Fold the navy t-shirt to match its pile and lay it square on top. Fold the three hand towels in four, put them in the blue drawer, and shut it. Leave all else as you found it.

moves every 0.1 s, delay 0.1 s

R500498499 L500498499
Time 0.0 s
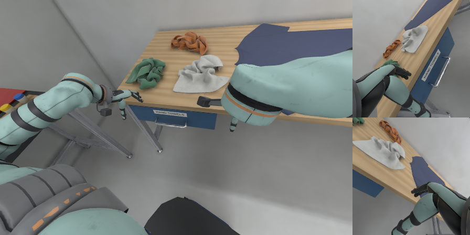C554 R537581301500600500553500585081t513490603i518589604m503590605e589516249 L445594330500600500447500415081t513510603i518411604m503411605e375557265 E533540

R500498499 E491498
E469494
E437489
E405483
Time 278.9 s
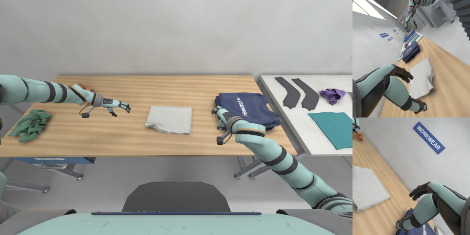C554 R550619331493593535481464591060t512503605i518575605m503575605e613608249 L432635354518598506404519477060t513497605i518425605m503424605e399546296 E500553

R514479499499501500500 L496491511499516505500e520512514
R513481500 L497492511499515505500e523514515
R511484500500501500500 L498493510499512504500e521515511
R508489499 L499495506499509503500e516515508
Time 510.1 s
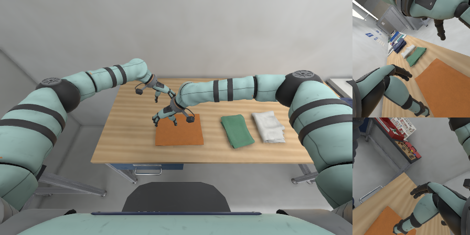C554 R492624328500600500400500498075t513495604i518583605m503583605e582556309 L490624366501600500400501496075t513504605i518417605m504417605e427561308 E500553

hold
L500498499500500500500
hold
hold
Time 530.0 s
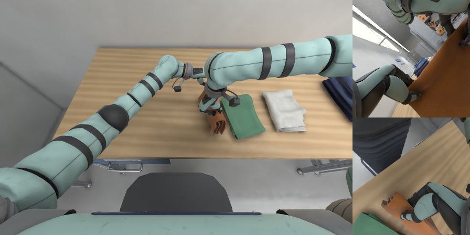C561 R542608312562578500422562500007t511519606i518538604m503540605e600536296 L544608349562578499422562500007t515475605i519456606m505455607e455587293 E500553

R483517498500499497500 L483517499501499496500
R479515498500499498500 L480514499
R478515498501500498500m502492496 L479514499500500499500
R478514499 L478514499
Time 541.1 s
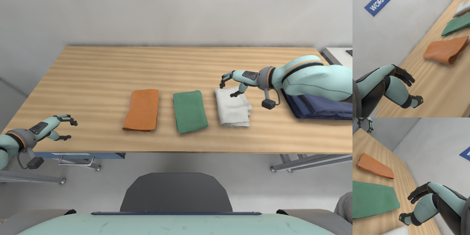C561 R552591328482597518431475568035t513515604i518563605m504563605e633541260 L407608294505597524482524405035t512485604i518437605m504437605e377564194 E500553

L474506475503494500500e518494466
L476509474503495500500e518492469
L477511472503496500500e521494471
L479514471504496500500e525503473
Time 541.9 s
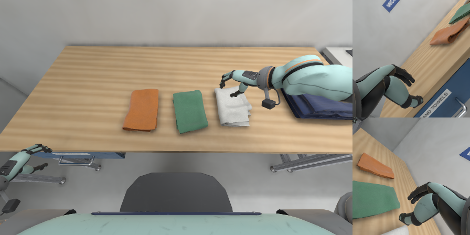C561 R552591328482597518431475568035t513515604i518563605m504563605e633540260 L387620271501594534496534406035t512485604i518437605m504437605e397565167 E500553

L493532489504498500500e529537497
L495535493503499500500
L497536496502499500500
L498536497502500501500
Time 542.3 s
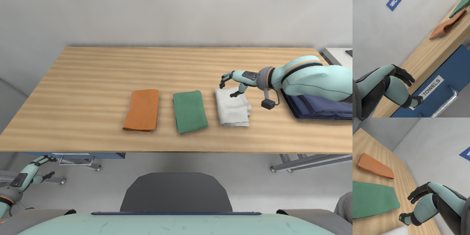C561 R552591328482597518431475568035t513515604i518563605m504563605e633541261 L384635268501592540500540408035t512485604i518437605m504437605e410582166 E500553

L499534498
L500527499501500500500
L500519499
L500509499
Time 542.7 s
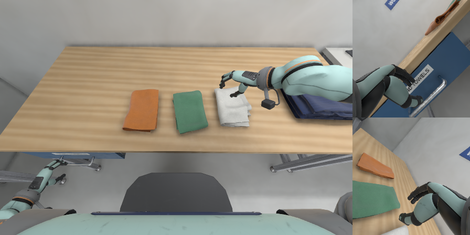C561 R552591328482597518431475568035t513515604i518563605m504563605e633541261 L384649267501590543499543410035t512485604i518437605m504437605e418594170 E500553

hold
L500499499
hold
hold
L499501500501500500500
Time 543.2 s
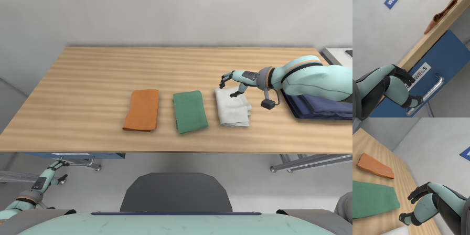C561 R552591328482597518431475568035t513515604i518563605m504563605e633541261 L384651267500591542499542409035t512485604i518437605m504437605e419596171 E500553

L499505501503500500500
L500509503505500500500
L501512504506500500500
L501513505506500500500
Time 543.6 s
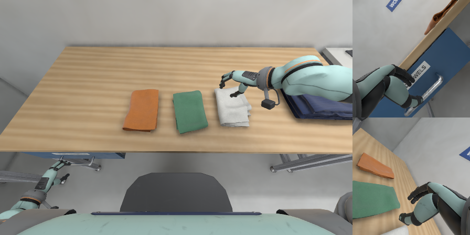C561 R552591328482597518431475568035t513515604i518563605m504563605e633541261 L384654268501588547499547412035t512485604i518437605m504437605e422600174 E500553

L500513505505500500500
L500513505504500500500
L500513506504500500500
L500512506
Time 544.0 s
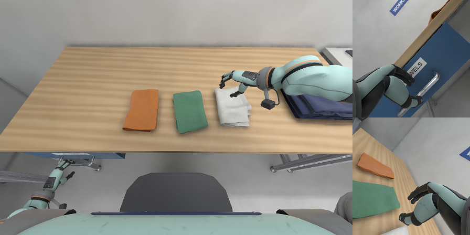C561 R552591328482597518431475568035t513515604i518563605m504563605e633541261 L384660271501584554499554416035t512485604i518437605m504437605e427607180 E500553

L499512507
L500512508
L500511507
L500508506
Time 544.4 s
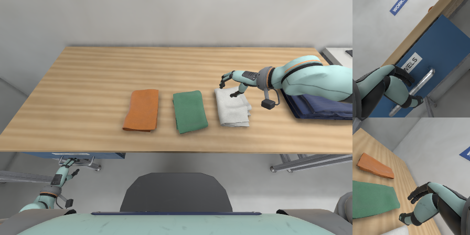C561 R552591328482597518431475568035t513515604i518563605m504563605e633541261 L384666275501584555499555416035t512485604i518437605m504437605e428611186 E500553

L500505504
L500502501
hold
hold
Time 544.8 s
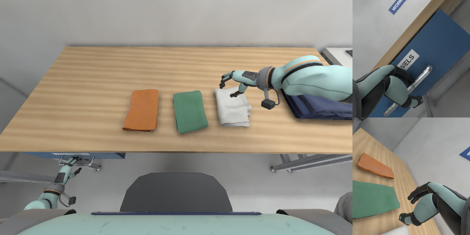C561 R552591328482597518431475568035t513515604i518563605m504563605e633541261 L384669276501584555499555416035t512485604i518437605m504437605e428613188 E500553

hold
hold
L499499500
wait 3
Lt500495500i500504500m500505500
hold
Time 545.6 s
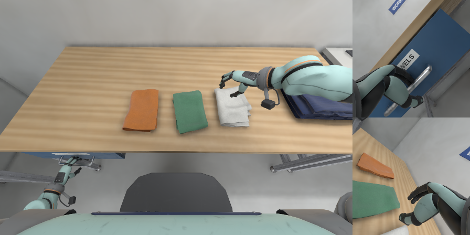C561 R552591328482597518431475568035t513515604i518563605m504563605e633541261 L384669276501584555499555416035t512484604i518437605m504437605e428613189 E500553

Lt500495500i500504500m500505500
Lt500496500i500504500m500505500
Lt500496500i500504500m500505500
Lt500496500i500504500m500505500
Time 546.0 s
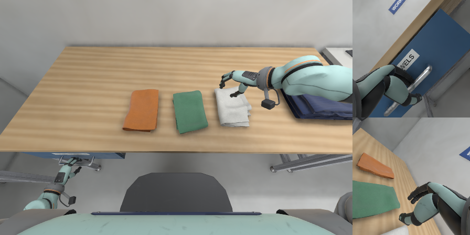C561 R552591328482597518431475568035t513515604i518563605m504563605e633541261 L384669276501584555499555416023t512479605i517442605m504444605e428613189 E500553

Lt500496500i500504500m500505500
Lt500496500i500504500m500505500
Lt500495500i500504500m500506500
Lt500495500i500504500m500506500
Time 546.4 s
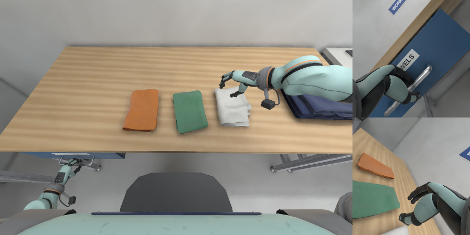C561 R552591328482597518431475568035t513515604i518563605m504563605e633541261 L384669276501584555499555416013t513474605i517447605m504450606e428613189 E500553

Lt500495500i500504500m500506500
Lt500495500i500505500m500506500
Lt500495500i500505500
Lt500495500i500505500m500501499
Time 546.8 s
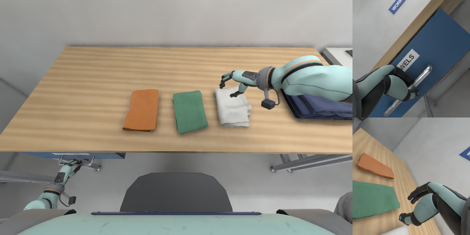C561 R552591328482597518431475568035t513515604i518563605m504563605e633541261 L384669276501584555499555416002t513469605i517452605m504456606e428613188 E500553

Lt500498500i500501500m500502499
Lt501489495i500508496m500506497
Lt503478489i499515492m501510495
Lt504472484i499519490m501511493
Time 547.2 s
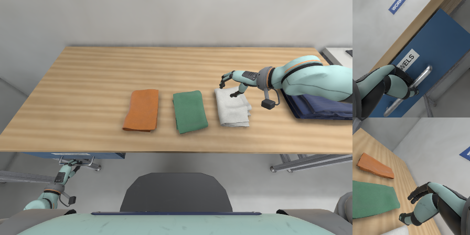C561 R552591328482597518431475568035t513515604i518563605m504563605e633541260 L384669276501584555499555416000t513465604i518454605m503458605e428613188 E500553

Lt503475485
Lt503476486m499509495
Lt503477487
hold
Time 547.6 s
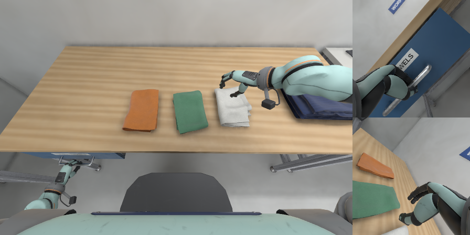C561 R552591328482597518431475568035t513515604i518563605m504563605e633541260 L384670276501584554499554416000t513462603i516456604m505460604e428613189 E500553

hold
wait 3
L500496496
L500496493
L500496489
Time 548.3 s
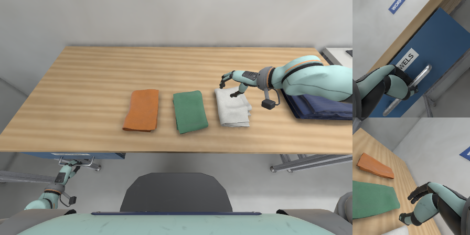C561 R552591328482597518431475568035t513515604i518563605m504563605e633541260 L384670276501584554499554416000t514463603i517456604m506460604e428613188 E500553

L499497487
L499497486
L500497487
L500497489
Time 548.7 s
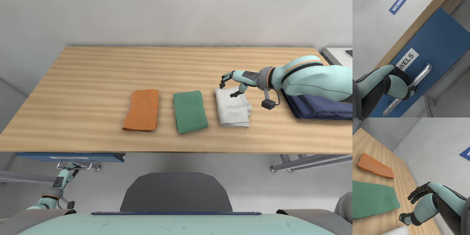C561 R552591328482597518431475568035t513515604i518563605m504563605e633541260 L384670271501584555499555416000t514463603i517456604m506460604e429612187 E500553

L499497492
L499497494
hold
Lt501477487
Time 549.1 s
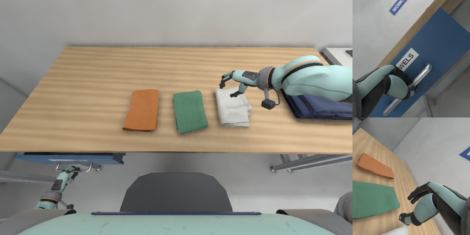C561 R552591328482597518431475568035t513515604i518563605m504563605e633541260 L384670269501584555499555416000t514463603i517456604m506460604e430612185 E500553

hold
L500497497
L500497493
L499497487499500500500
L499497479
L499497474499500500500
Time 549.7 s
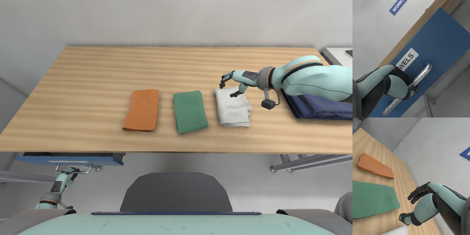C561 R552591328482597518431475568035t513515604i518563605m504563605e633541260 L384670267501584554499554416000t514462603i517456604m506460604e430611184 E500553

L499497471498500500500
L499497472
L499497472499500500500
L499497472498500500500
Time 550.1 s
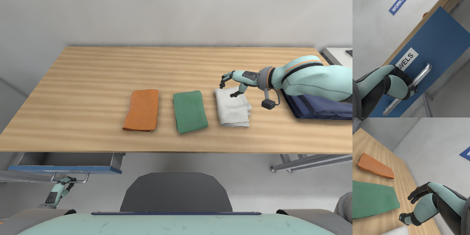C561 R552591328482597518431475568035t513515604i518563605m504563605e633541260 L384670256501585552499552415000t514463603i517456604m506460604e432608179 E500553

L499497472t500477488e502489486
L499497472499500500500
L499497472498500500500
L499497471498500500500
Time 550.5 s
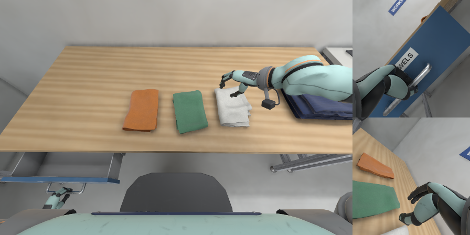C561 R552591328482597518431475568035t513515604i518563605m504563605e633541260 L383670245501587550499550413000t513463603i517456604m506460604e434605174 E500553

L499497472498500500500
L499497472
L499497472499500500500
L499497472498500500500
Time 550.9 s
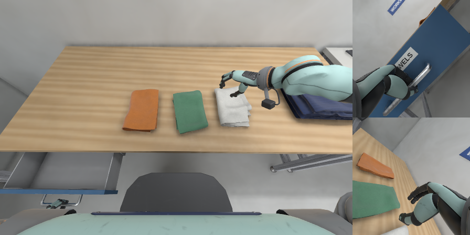C561 R552591328482597518431475568035t513515604i518563605m504563605e633541260 L383670234500588548499548412000t513463603i517456604m506460604e435601171 E500553

L499497477
L500497483499500500500
L500497490
hold
